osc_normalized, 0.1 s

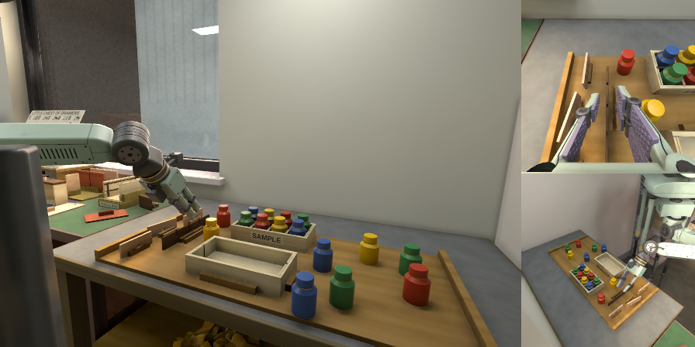R 637 -358 89, 43 -51 -74, -76 -65 0, 28. Base. Camera -75 -218 310, 88 -44 -17, -45 -89 2

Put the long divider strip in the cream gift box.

[0.003, 0.002, -0.041, 0.000, 0.000, 0.000, 0.54, 0.000, 0.000, 0.000]
